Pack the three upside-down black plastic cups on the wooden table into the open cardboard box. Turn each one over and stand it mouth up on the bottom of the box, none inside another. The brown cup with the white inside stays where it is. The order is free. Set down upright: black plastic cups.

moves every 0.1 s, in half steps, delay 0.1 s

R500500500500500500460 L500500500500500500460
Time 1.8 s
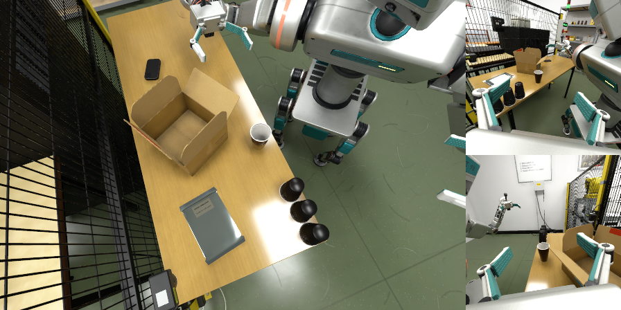C568 R494620381544510411412485455144e496672491 L613614291415522548551513585144e701669295

R500500500504500499460 L491508494498500498460
R500500500509502496460 L475518482499502494460
R498502500518504492460 L457532465496502489460
R498502502525504489472 L438546449495502485462
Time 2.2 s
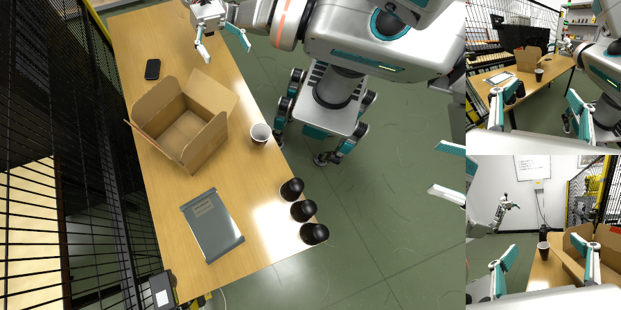C568 R494620381544513411412488455108e496670491 L611616289416524548552512585100e701668294

R498502502532506487500 L428556438494502482500
R498502502534508485500 L421562435492502480500
R500502500535508483500 L419564432492502480500e446460467
R500500498535508481500 L417564432493500478500e440458468
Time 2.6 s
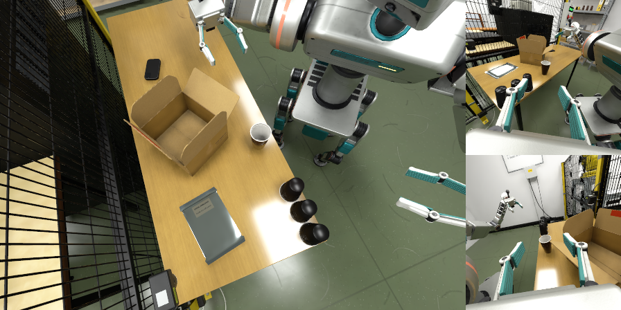C568 R493620381542528414409506458094e490660494 L596627277421536549556509583076e693660288

R498500498533510481500 L415564431491500477500e435454471
R499500496533510481500 L417564432491500477500e431448472
R499500496531512480500 L417564432491500477500
R499500494532512478500 L417566432491500477500
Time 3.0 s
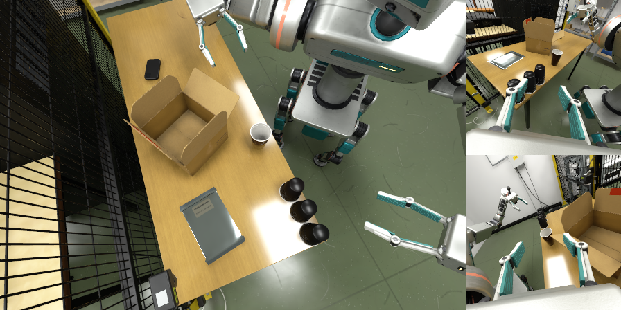C568 R493620381541540418409524467094e485651494 L582638265427549549558505581076e680651282

R499500494528512478500 L419566432491500477500
R502498492525512479500 L424560438490500479500
R501498494520512482500 L435550450492500482500
R501498494516510485500 L451542464493500486500
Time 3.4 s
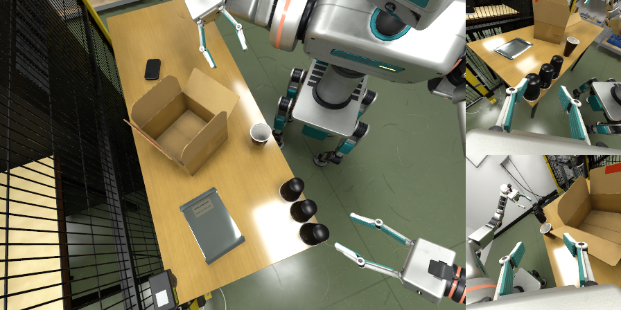C568 R493620380541547422411539477094e481646492 L570648255434558548559501580076e669643280

R501498496510506490500 L468528478494500490500
hold
hold
L498500500
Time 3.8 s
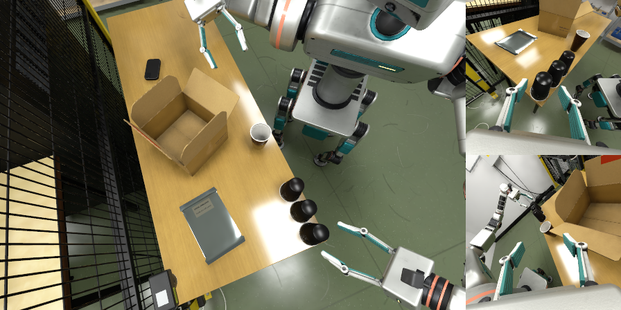C568 R493620379541550424412545483094e479643491 L564652251438563547560500580076e659637280

hold
hold
L491508504
L479520512
L466532521
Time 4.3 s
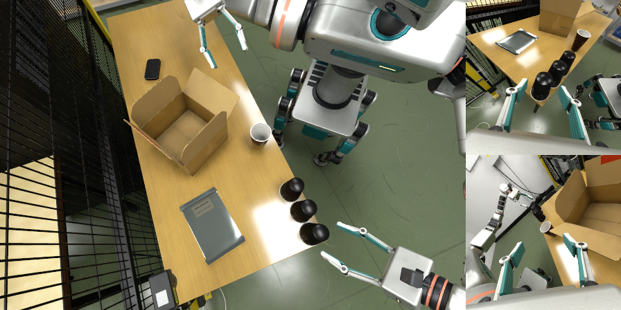C568 R494620379541550424412545483094e479643491 L564653251438563546559500580076e659638280

L463538526
L468534523
L473526519
L480518514
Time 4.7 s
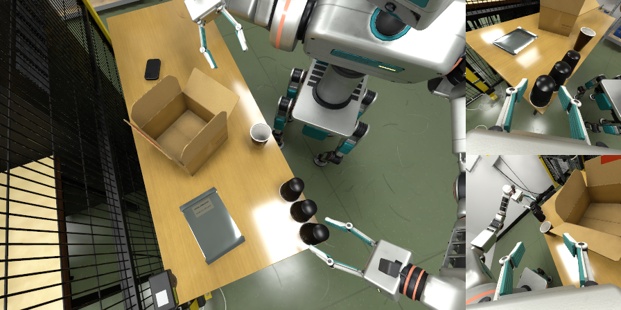C568 R494620379541550424412545483094e479643491 L558658255438563546560500580076e657642281

L488512508
hold
hold
L500502500500500500476
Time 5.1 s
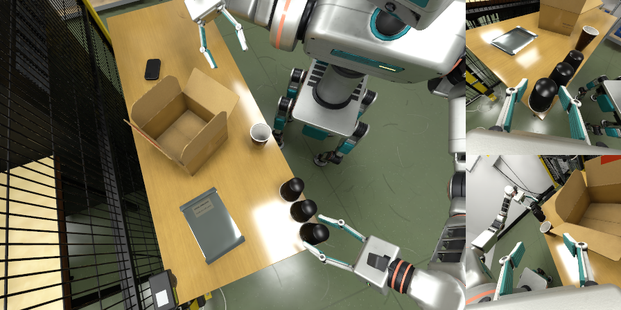C568 R494620379541550424412545483094e479643491 L555661257438563546560500580076e656643282

hold
hold
L500500500
hold
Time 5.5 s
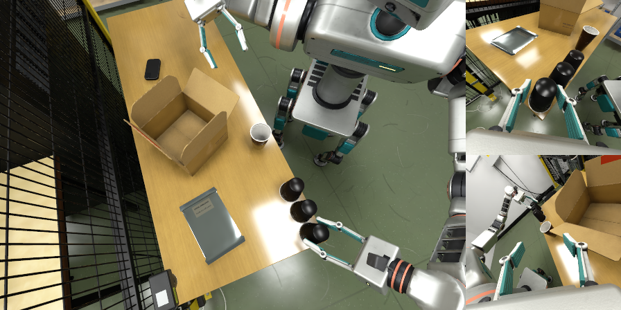C568 R494620379541550424412545483094e479643491 L555661257438563546560500580052e656644282

hold
R498500500504506493500 L501482496
R498500500508512483500 L502460492502498500500
R500500500514516474500 L498434481507492497500e482460496
R500500500515520471500 L492418473513484495500
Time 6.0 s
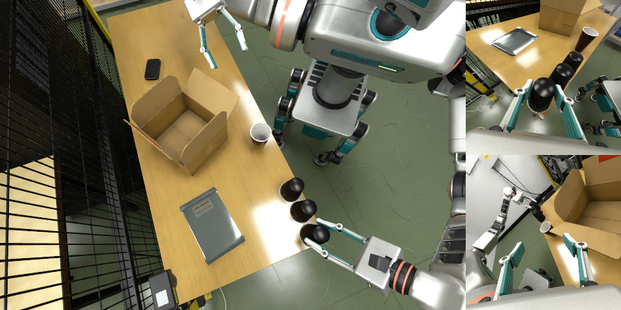C568 R493620379540550423415551488094e479643491 L556657256437563546559500581052e655640281

R500500498518522467500e505486507 L482420469521474490500
R501500496518524465500 L475430474527470488500
R501498494521524464500 L471444483532468487500
R500498492519524463500 L468454495534468487500
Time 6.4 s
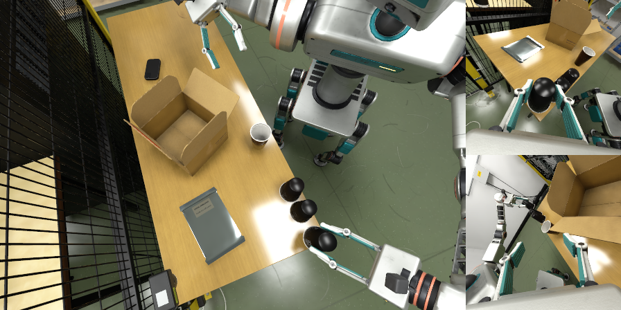C568 R494620379540550423426567505094e479640492 L553644251434560545546485588052e648630282

R500498490518524465500 L468462505534468487500
R501498488518524465500 L468466515534470487500
R503498486520526466500 L468470523534472485500
R502498482520526466500 L469476530536472486500
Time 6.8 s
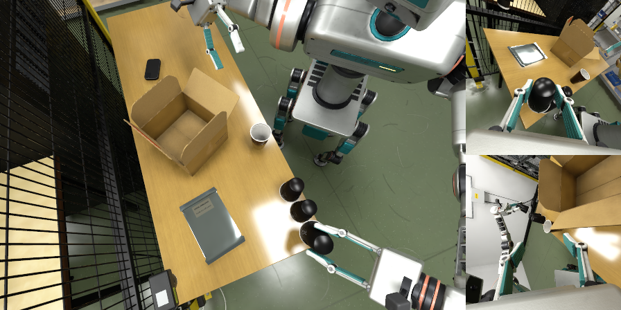C568 R494619377540551423445580524094e478638492 L547637252431557544527463589052e645629282

R503498478520526466500 L468480534538474486500
R504496474518526465500 L471480538538474486500
R503496470518526467500 L468482542538474486500
R504494466518526467500 L469484546538474486500e487540511
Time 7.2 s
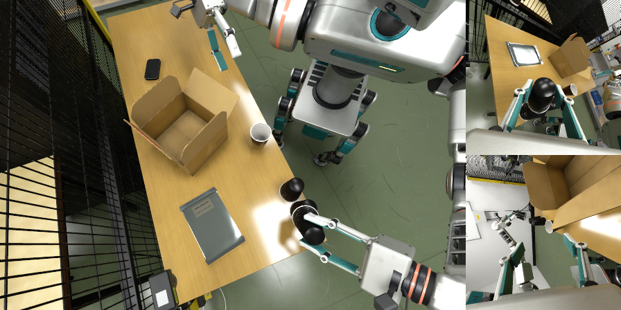C568 R494619373538552424468585541094e476635490 L542633258428553546509442581052e643633283

R505494458520526468500 L469486548540476487500e485544513
R507494452520528466500 L469488548540476487500e483544512
R508494446518528467500 L468488550540476487500e485544513
R509494445518528467500 L470488553538476486500e484544517
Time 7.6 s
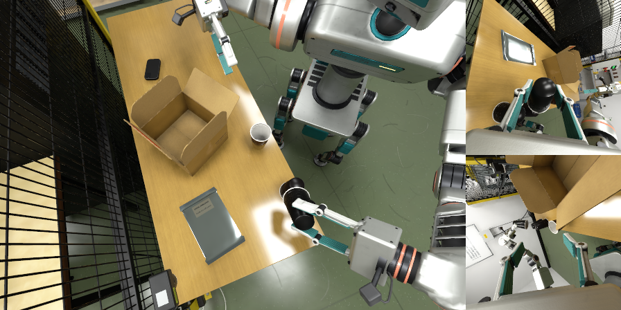C568 R495618365537554424493583555094e470630484 L536631267426548546492424565052e640641285

R511492443516528467500 L472486551538474486500
R509494441516528467500 L472490551538474486500
R509496441516528465500 L470494551538474486500
R509496443516528465500 L472492551538474486500
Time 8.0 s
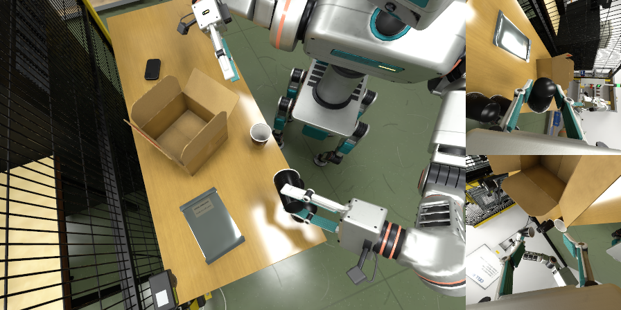C568 R497617356535555424516577562094e465626477 L531629275423544545478414546052e638646288

R510496445516528465500 L472492551538474486500
R510496445516528467500 L474492550538474486500
R513498443516528465500 L473494547538474486500
R511496443514528464500 L473494547538474486500
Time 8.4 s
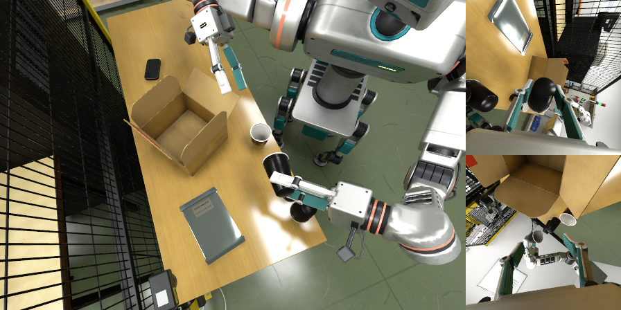C568 R498616346534555424542564565094e459622467 L526627284419541542465409521052e635653292

R510498445514528464500 L475496548538474484500
R510498445514528466500 L477496546537474484500e470530532
R512500445514526466500 L478498544537472484500
R514502448511524468500 L478498542537472484500e478522526
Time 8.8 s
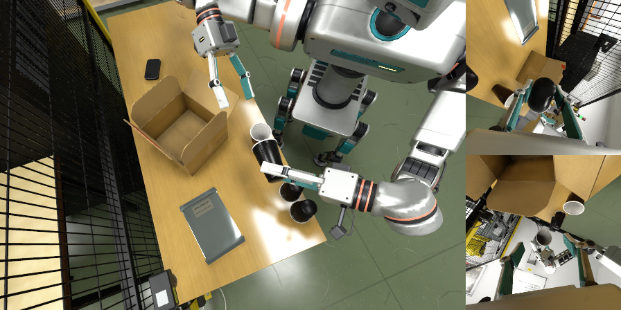C568 R501616335533556424567544560094e454618454 L521626293416539538454412490052e629660298

R513508454510520476500 L479498540534472485500e491514514
R513510460506514483500 L481498537532474485500e497504503
R510508474 L485500531527478488500e500500500
L488500524523484489500e498498500
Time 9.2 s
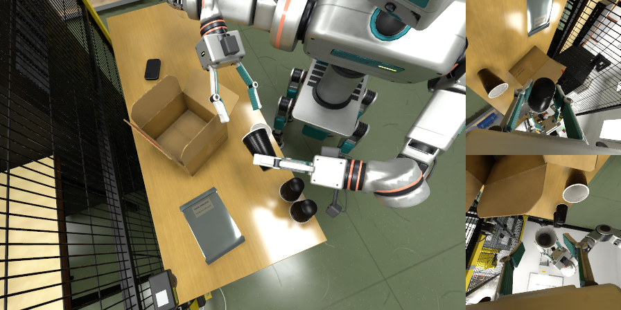C568 R503617328532555423578530555094e452617448 L518626299414540532450420467052e627662300

L493500515
L496500507507496497500
hold
hold
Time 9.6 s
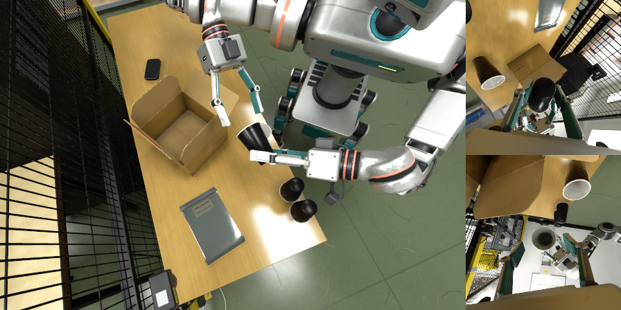C568 R504617326532555423579529554094e452617446 L516626302414541530450426455052e627662300

hold
R505512487
R513522470
R520532459
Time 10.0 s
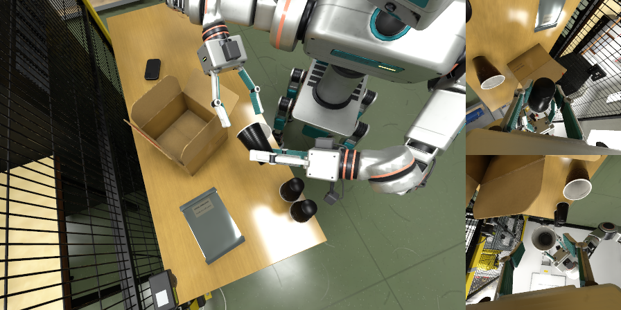C568 R504618325532555423579529554094e452617446 L516626302414541530450426455052e627662300

R520532455
R517528463e494504464
R513520472e495508470
R508512483e498504481
